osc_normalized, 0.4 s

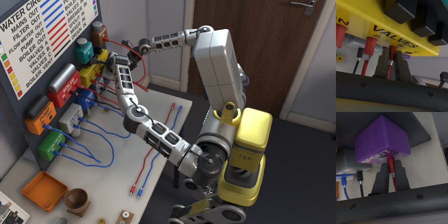R 640 -255 119, 62 39 -68, 0 -87 -50, 13. L 639 -161 224, 63 -39 -67, -1 -87 50, 13. Base. Camera -33 853 1265, 22 -63 -75, -94 -35 2

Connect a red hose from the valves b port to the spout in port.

[-0.002, 0.000, 0.000, 0.000, 0.000, 0.000, 0.50, -0.003, -0.001, 0.000, 0.001, -0.004, 0.002, 0.50, -0.002, 0.000, 0.000]
